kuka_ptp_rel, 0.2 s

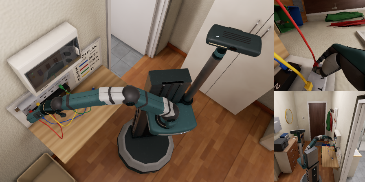R joints 94 42 67 15 -59, -11 -777 248, -54 -45 -71, 63 -77 1, 5, tips 16 32 124, 16 58 126, 6 45 62. Torso joints 614. Base. Camera 495 -382 1373, -46 16 -87, 14 98 11

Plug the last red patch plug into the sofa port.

PTP_REL {A1 0.17, A2 0.29, A3 -0.55, A4 0.27, A5 -0.09}
GRIP(0.0)
